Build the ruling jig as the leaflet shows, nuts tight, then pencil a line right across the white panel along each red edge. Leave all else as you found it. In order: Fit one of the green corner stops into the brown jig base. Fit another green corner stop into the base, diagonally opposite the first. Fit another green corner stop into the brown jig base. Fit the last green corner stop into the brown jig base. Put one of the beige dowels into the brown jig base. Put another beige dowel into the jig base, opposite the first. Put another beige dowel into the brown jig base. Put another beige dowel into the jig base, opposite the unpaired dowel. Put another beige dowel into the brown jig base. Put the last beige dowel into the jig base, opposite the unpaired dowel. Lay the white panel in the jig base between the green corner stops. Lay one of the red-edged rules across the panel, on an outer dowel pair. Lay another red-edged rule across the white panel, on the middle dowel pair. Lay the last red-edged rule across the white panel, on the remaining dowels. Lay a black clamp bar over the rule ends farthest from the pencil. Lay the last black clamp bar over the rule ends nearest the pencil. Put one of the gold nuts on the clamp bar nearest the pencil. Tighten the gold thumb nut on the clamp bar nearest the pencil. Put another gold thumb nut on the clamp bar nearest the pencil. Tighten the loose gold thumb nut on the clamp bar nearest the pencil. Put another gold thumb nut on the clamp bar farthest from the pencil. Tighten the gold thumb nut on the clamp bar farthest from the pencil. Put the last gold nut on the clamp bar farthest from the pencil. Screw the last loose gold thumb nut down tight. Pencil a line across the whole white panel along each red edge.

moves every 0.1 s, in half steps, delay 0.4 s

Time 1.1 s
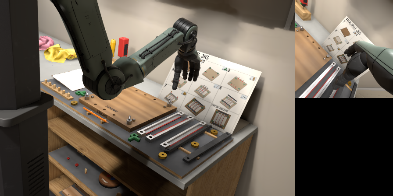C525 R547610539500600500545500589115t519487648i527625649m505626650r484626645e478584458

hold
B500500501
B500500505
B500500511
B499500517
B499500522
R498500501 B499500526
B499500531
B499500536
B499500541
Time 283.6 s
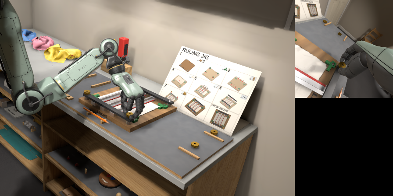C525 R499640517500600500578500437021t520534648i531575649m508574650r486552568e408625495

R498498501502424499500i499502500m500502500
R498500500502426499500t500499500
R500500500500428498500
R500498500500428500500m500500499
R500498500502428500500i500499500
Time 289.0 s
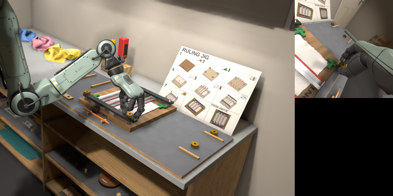C525 R499640518498600501590502456025t520535649i532578650m508579650r487552567e405625493

R500498498500426498500i500502500r500499503
R500498498502428500500i499501500r500499506
R500500498502428500500r500499506
R502500500502424500500t500499500r500499507
R502500500502420500500r500499506
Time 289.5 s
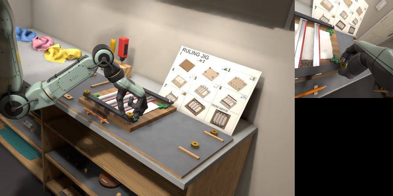C525 R498640517498600499597502526030t520532649i532580650m508582650r487552567e400626488

R502502499500418500500r500498505
R502504499500416500500
R500502498501434502500
R500500498501470502500
hold
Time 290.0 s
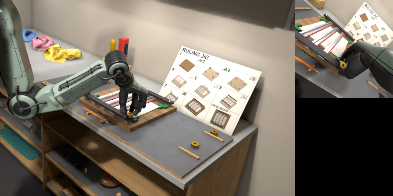C525 R499640517499600499555501583031t520531648i531581650m508582650r487549578e410625487

R500498502500500500500
hold
R502500500500502500500t500503500i500495499m500496500
R502502500500504500500t500504500i500493499m500495500
R500502500500508500500t500504500i500494500m500495500
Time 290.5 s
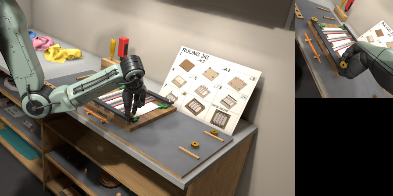C525 R499641517500600499521501598031t520531648i531581650m508582650r487548579e421622486

R498500501500514500500t500504500i500500501m500496500
R498500500500526500500t500502499i500500499m500499499
R500500500500538500500t501507498i499497498m500497498r500501498
R500500502500554500500t502510497i499495498m499495497r500500496
R498500501500570500500t502509498m500496498
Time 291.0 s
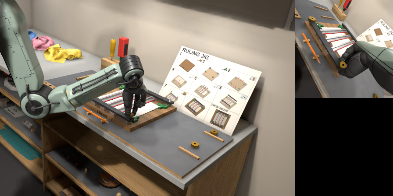C525 R499641517500600499525501597024t519534649i531576650m508577650r487548579e420622486

R498500501498578500500t502510498m500496499r500500497
R498500501499578498500t502510498i499495499m500495499r500500497
R498500501500576498500r500500497
R500500502500572498500t502511497i499494498m500494498r500500497
R500500502498570500500r500501497
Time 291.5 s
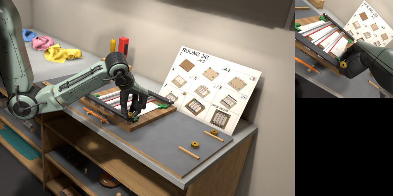C525 R499641517498600499568502573022t519535648i530576649m508577649r487548576e410625487

R500500502498570500500
R500500502500572500500i499494499r500501497
R500500502500574500500
R500500502498576500500
R500500502498578501500t503510497m499494498r500502499
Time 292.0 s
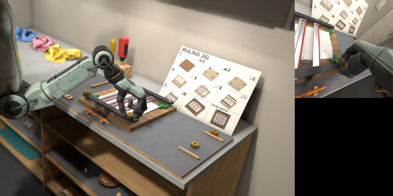C525 R499641517498600500599502512021t519536648i530576649m508577650r487549571e399626488

R500500502500574502500
R500498502500546502500
hold
hold
Rt501510498
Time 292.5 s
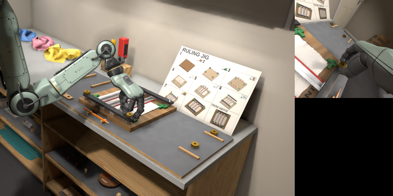C525 R499641517499600501583501444021t519536648i530576650m508577650r487551568e405625493

R500500502500494500500t501505499i500497499m500497499
R500498502500486500500t499500500i500499500m500500501
R498498501500470500500t500499500i500501500m500501500
R500496500500454500500
R500496500500438500500t500499500i500501500m500501499
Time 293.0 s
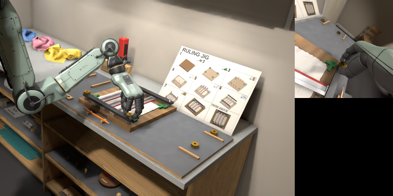C525 R499641518499600501575501434021t520536648i530576650m508577650r487552568e409624496

R498496500500428500500t500498500i500501500m500501500
R498498500500424500500i500502500m500502500
R499498498502426500500
R500500498502428500500
R500500498502428499500
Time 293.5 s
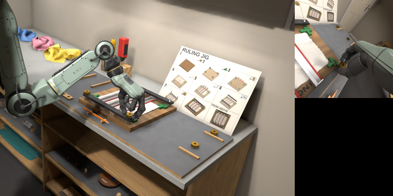C525 R499640518499600500593501463025t520534648i531578650m508578650r487552568e403626491

R500500498502428499500i500501500r500499503
R500500498500428500500t500499500r500499506
R500502498500426500500r500499506
R500502500500422502500m501501500r500499506
R500504500500418502500r500498505
